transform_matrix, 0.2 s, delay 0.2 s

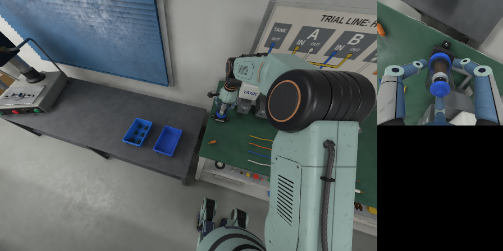R 548 194 87, 0 0 -100, 100 -9 0, 58, tips 0 -37 146, 32 18 147, -32 18 147. Base. Camera 43 231 647, 51 17 -84, 31 -95 0
matrix: 0.085 0.996 0.000 0.548 0.996 -0.085 0.001 0.194 0.001 0.000 -1.000 0.087; gripper: 0.058; thumb: 0.000 -0.037 0.146; index: 0.032 0.018 0.147; middle: -0.032 0.018 0.147
base: 0.000 0.000 0.000

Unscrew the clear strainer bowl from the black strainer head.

matrix: 0.843 0.538 0.000 0.549 0.538 -0.843 -0.001 0.194 0.000 0.001 -1.000 0.087; middle: -0.032 0.019 0.147
